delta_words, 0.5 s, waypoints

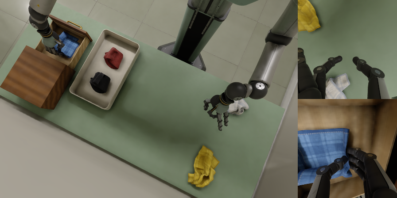R -553 955 431, -11 97 -21, -44 -24 -87, 0, tips 0 -8 143, 23 7 146, 0 10 145, -23 7 146. L 325 895 55, -15 94 -31, -56 17 81, 26, tips 0 23 145, 23 -103 129, 0 -21 147, -23 -102 129. Base. Camera 1783, 0 99 14, 100 0 0

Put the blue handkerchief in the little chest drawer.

R left 1 near 2 tipaway 0 open 19t500486503i500510500m500509502r500510501 L right 0 open 1t500500500i500500500m500500500r500500500 B500500500
